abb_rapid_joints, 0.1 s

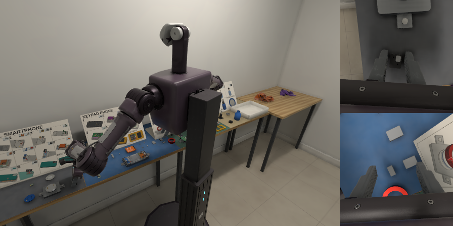R joints 23 73 -69 121 -31 -23 -125, 332 -192 875, 24 34 -91, 83 -56 0, 63. L joints 0 53 -20 87 -49 -55 -40, 416 465 816, 16 36 -92, 92 -39 0, 26. Torso joints 853. Base. Camera -496 679 1667, 59 -67 -45, -74 -67 2
T_ROB_R: MoveAbsJ [22.8,73.4,-69.1,121.0,-31.2,-23.4,-125.3], vmax, fine, tool0;
T_ROB_R: g_MoveTo 62.6;
T_ROB_L: MoveAbsJ [0.0,53.0,-20.3,86.7,-48.9,-55.1,-40.5], vmax, fine, tool0;
T_ROB_L: g_MoveTo 26.3;
Set_torso [853.5];
Set_base [0.0,0.0,0.0];

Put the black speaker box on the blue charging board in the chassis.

T_ROB_L: MoveAbsJ [-0.2,53.1,-20.4,86.7,-48.7,-55.0,-40.5], vmax, fine, tool0;
T_ROB_L: g_MoveTo 23.4;
